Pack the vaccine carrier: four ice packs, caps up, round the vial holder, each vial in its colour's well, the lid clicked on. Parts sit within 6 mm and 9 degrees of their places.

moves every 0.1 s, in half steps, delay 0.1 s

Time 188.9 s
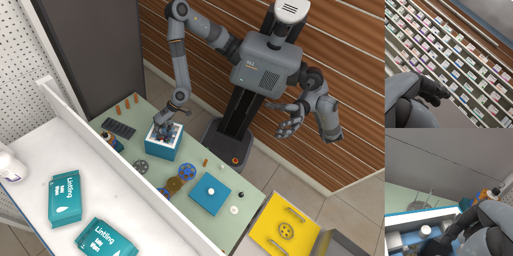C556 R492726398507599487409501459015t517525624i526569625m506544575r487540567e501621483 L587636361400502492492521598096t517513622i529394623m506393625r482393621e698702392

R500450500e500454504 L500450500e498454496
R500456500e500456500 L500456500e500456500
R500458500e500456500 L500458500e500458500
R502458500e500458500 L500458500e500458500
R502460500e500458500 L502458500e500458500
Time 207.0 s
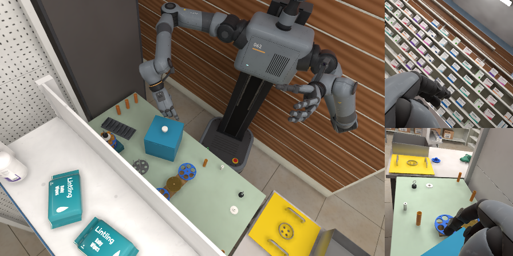C556 R503700408535593514526504403046t517503624i527588625m506544575r487540566e493641511 L587614361400502492492521598096t517513622i529394623m506393625r482393621e699679393

done
